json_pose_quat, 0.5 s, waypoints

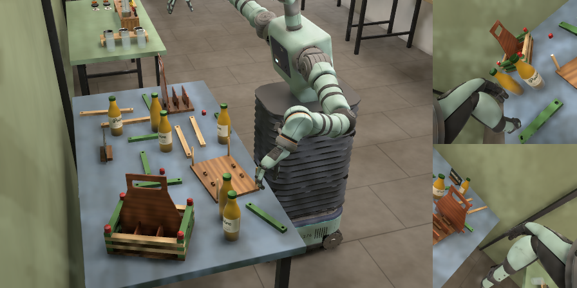R 470 -352 363, 0 0 -100, 100 0 0, 81, tips 13 -10 103, 18 89 104, 3 90 105. L 445 692 152, 1 0 -100, -92 -40 -1, 44, tips 13 -11 104, 18 -67 105, 4 -68 105. Base. Camera 902 1743 1019, -23 -81 -54, -96 28 -1
{"right": {"position": [0.470, -0.352, 0.363], "rotation": [0.001, 0.707, 0.707, -0.001], "gripper": 0.081, "thumb": [0.013, -0.010, 0.103], "index": [0.018, 0.089, 0.104], "middle": [0.003, 0.090, 0.105]}, "left": {"position": [0.445, 0.692, 0.152], "rotation": [0.003, -0.836, 0.549, -0.002], "gripper": 0.044, "thumb": [0.013, -0.011, 0.104], "index": [0.018, -0.067, 0.105], "middle": [0.004, -0.068, 0.105]}, "base": [0.000, 0.000, 0.000]}

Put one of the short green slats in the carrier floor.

{"left": {"position": [0.445, 0.692, 0.053], "rotation": [0.002, -0.836, 0.549, -0.001], "middle": [0.004, -0.068, 0.106]}}
